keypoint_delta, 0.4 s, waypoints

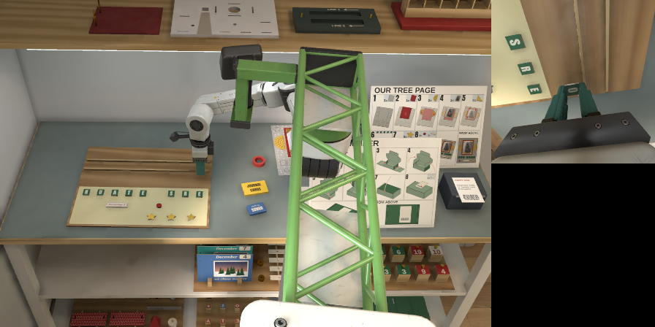R -111 1376 1401, 0 100 0, -3 0 100, 25. Base. Camera 2225, 2 69 72, 100 -3 0

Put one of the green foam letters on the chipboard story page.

R649500554502500505500500494 B500500500
